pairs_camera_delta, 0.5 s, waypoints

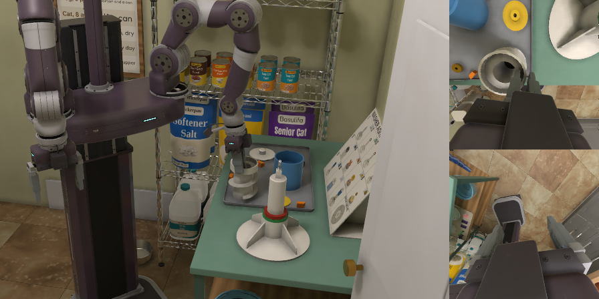R -407 97 1308, -3 89 46, -84 23 -50, 94. L 51 59 1726, 13 91 40, -32 42 -85, 17. Base. Camera 968, 3 -89 -46

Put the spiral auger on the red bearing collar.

R: position x=+0 y=+0 z=+0 | L: position x=+0 y=+1 z=+0 grip=-17 | base forward=+0 left=+0 turn_left=+0.0
